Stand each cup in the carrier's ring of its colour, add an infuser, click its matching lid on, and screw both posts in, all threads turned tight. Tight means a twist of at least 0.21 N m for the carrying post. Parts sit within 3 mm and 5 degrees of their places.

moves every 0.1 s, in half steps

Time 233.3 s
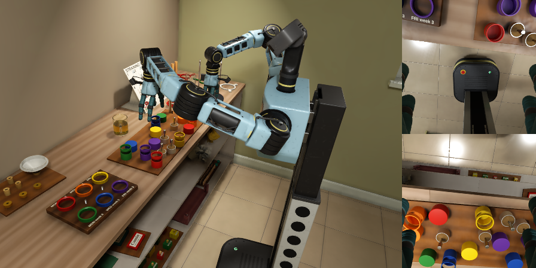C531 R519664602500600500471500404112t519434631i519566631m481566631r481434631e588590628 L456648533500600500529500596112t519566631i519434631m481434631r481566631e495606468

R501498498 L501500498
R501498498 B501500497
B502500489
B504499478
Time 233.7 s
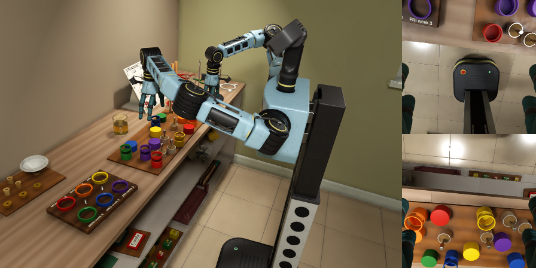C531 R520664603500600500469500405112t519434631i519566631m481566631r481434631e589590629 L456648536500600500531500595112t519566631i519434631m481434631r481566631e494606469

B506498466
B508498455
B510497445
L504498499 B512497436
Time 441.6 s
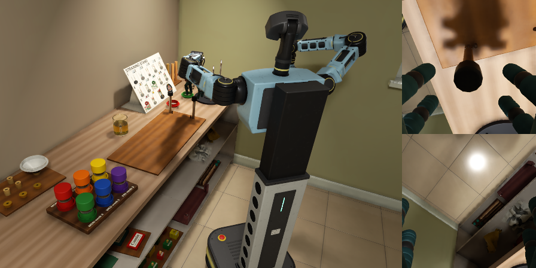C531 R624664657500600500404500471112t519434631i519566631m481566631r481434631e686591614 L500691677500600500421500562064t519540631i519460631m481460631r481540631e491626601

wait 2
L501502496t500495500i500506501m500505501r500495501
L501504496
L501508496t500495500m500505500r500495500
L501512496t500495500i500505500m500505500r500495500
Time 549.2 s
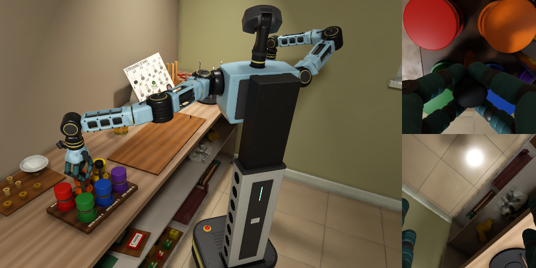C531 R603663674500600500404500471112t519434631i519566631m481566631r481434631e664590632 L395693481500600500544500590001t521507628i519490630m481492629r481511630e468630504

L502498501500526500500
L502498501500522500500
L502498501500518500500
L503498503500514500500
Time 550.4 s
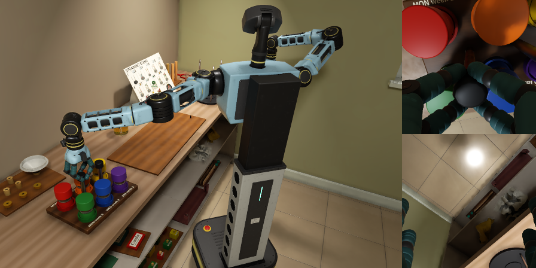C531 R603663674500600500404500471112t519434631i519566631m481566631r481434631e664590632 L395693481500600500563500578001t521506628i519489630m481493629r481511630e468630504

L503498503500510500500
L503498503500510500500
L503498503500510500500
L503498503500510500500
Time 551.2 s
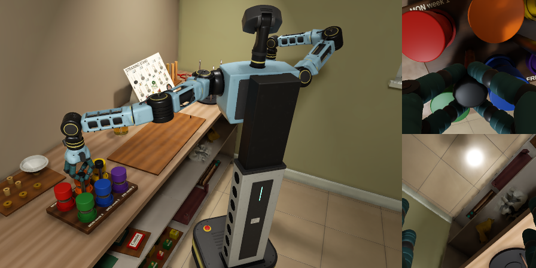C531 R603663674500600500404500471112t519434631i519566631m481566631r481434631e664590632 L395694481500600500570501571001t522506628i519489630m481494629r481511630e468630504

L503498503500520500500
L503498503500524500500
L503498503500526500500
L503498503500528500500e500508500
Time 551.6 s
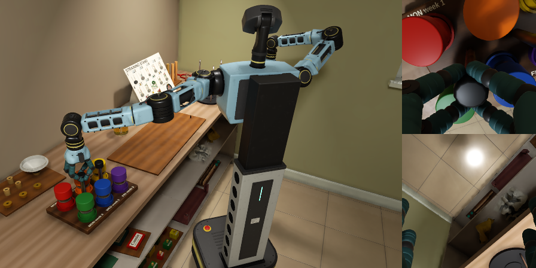C531 R603663674500600500404500471112t519434631i519566631m481566631r481434631e664590632 L395694481499600500578501563000t522505628i519489630m481496628r481509629e468630504

L504498505499528498500
L503498503500494500500
hold
hold
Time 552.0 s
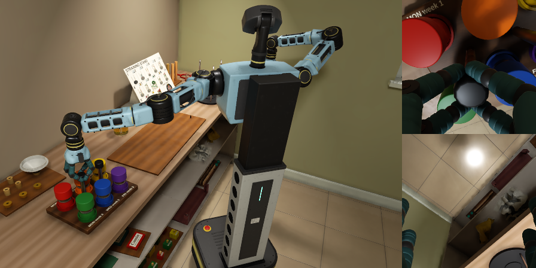C531 R603663674500600500404500471112t519434631i519566631m481566631r481434631e664590632 L395694481499600499578501562000t523504627i519489630m481496628r481509629e468630504

hold
hold
L503498503500506500500t496492496i500523488r500480489
L503498503500510500500m500517490
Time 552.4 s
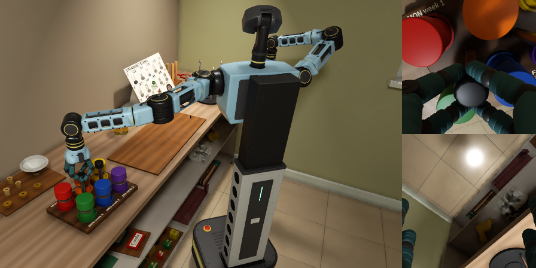C531 R603663674500600500404500471112t519434631i519566631m481566631r481434631e664590632 L395694481499600499578501562000t522504628i519489630m481496628r481509629e468630504

L503498503500510500500r500479489
Lt496492496
hold
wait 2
L503496503502502499500t497495497i500519490m500512492r500483491
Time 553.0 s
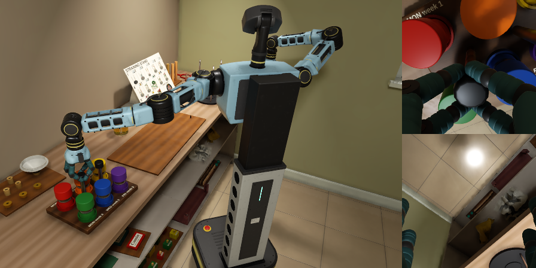C531 R603663674500600500404500471112t519434631i519566631m481566631r481434631e664590632 L395694481499600499580501560000t523504627i519489630m481496628r481509629e468630504

L503492503t498510502i500500498m500492500r500502499
L503480503t498530504i500477501m500469503r500525502
L503460503t496537504i500469501m500461503r500533502
L502430501t497533501i500471501m500464501r500534500
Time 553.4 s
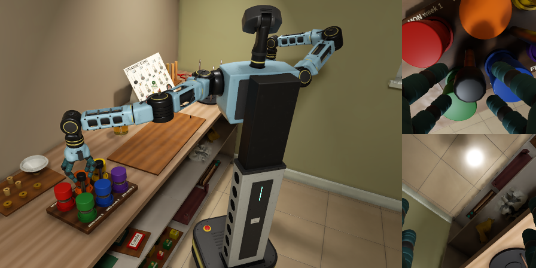C531 R603663674500600500404500471112t519434631i519566631m481566631r481434631e664590632 L395690481499600500580501559052t520535632i519467632m481468632r481532632e468629504

L502410499499500498500t498515499i500484499m500482499r500518499
L502412499t499504499i500494499m500494499r500506499
L502428499
L502454499t500499500
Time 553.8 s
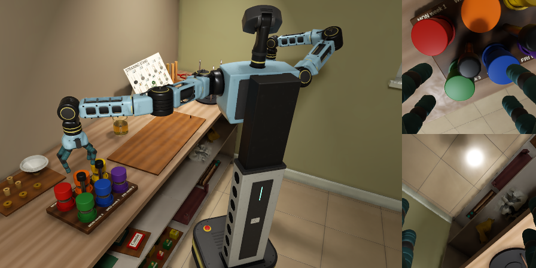C531 R603663674500600500404500471112t519434631i519566631m481566631r481434631e664590632 L395678481500600500580500559070t518543631i519457631m481457631r481544631e468623504

hold
hold
hold
hold
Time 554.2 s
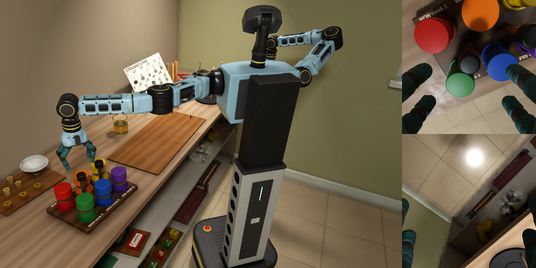C531 R603663674500600500404500471112t519434631i519566631m481566631r481434631e664590632 L395676481500600500580500559070t519543631i519457631m481457631r481544631e468622504

hold
hold
hold
hold
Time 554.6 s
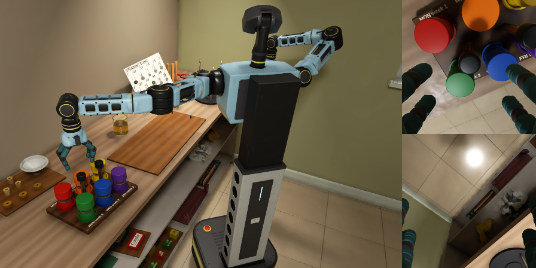C531 R603663674500600500404500471112t519434631i519566631m481566631r481434631e664590632 L395676481500600500580500559070t519543631i519457631m481457631r481544631e468622504

hold
hold
hold
hold
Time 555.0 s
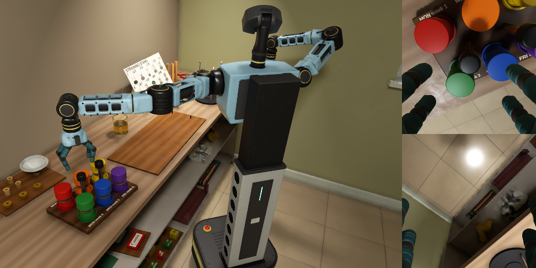C531 R603663674500600500404500471112t519434631i519566631m481566631r481434631e664590632 L395676481500600500580500559070t519543631i519457631m481457631r481544631e468622504

done
